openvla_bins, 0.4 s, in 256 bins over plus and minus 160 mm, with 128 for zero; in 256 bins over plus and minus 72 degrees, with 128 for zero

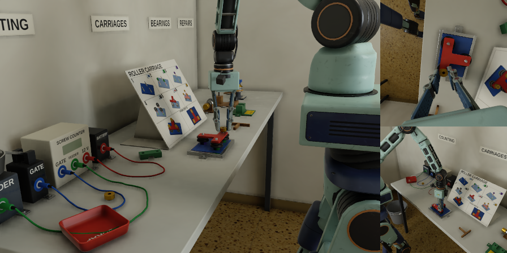R 113 -7 1202, 2 96 28, -100 4 -6, 24. Base. Camera 1206, -3 -96 -28

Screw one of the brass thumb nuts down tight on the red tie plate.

129 128 129 131 207 150 24 128 128 128
